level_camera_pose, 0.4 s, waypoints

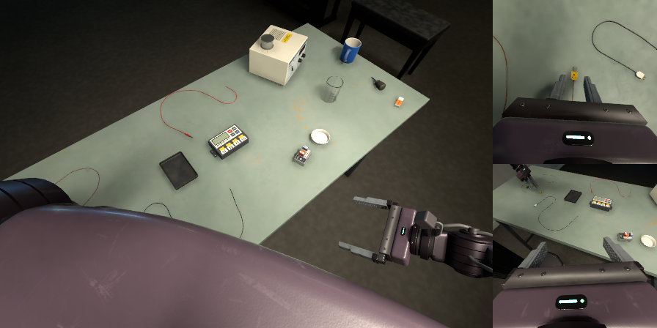R 253 571 163, -73 54 42, 45 -8 89, 110. L -459 789 216, 29 86 42, 82 0 -58, 35. Base. Camera 1639, 0 87 49, 100 0 0
R563643291427554542545492589110 L385697304529586542582500442035 B500500500

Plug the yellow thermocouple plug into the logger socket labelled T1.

L387706306530586542581500442035
